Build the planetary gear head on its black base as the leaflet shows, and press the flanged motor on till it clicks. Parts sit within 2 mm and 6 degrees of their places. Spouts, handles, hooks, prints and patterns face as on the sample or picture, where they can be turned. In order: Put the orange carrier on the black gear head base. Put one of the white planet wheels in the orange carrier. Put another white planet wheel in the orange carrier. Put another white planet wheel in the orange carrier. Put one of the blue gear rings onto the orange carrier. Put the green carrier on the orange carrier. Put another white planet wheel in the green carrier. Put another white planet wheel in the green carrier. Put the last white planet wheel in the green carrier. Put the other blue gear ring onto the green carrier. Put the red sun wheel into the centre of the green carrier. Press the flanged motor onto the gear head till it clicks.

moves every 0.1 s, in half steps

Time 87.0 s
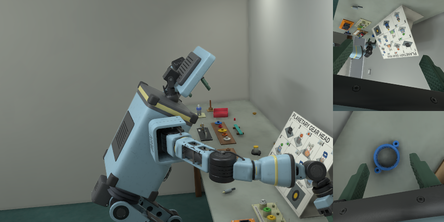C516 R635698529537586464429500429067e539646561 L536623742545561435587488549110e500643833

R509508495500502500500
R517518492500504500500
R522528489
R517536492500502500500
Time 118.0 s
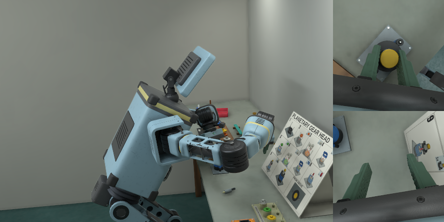C516 R592679658496588548600503503059e551641569 L551692685524589462416500446027e545672778

L500502500502500500500
hold
hold
hold
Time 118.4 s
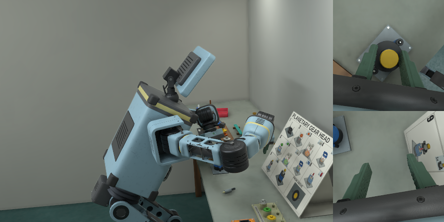C516 R592679658496588548600503503059e551641569 L551692685524590463416500446036e545672777

L500494500
L500488500
L500476500
L500464500
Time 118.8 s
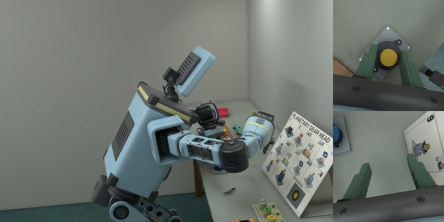C516 R592679658496588548600503503059e551641569 L551688685524590463416500446036e546670777

L500452500
L502442500
L500436500
L500438500e512450490
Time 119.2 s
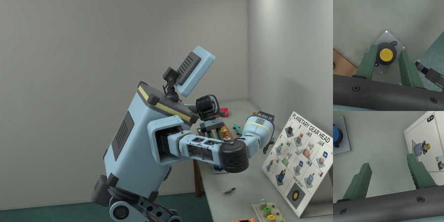C516 R592679658496588548600503503059e551641569 L551676685524590463416500446036e548662775

L500448500e510442501
L500458500e506452501
L500472500e504474503
L500484500
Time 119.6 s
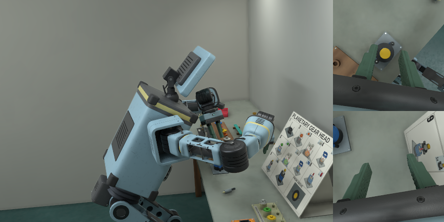C516 R592679658496588548600503503059e551641569 L551668685524590463416500446036e550653775

L502492500
hold
hold
hold
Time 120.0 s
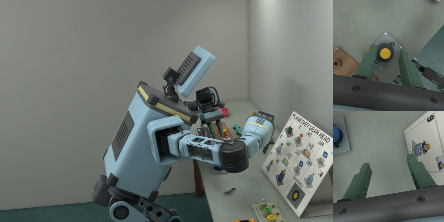C516 R592679658496588548600503503059e551641569 L551667685524590463416500446036e550652775

hold
hold
hold
hold
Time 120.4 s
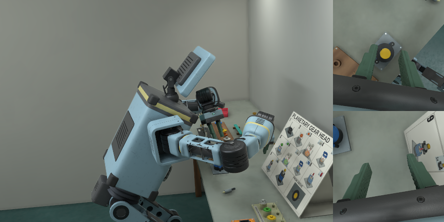C516 R592679658496588548600503503059e551641569 L551667685524590463416500446036e550652775

hold
hold
hold
hold
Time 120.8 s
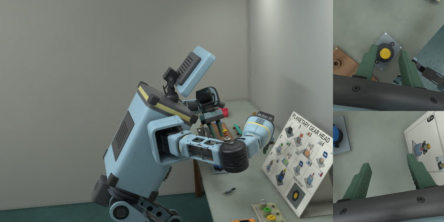C516 R592679658496588548600503503059e551641569 L551667685524590463416500446036e550652775

done
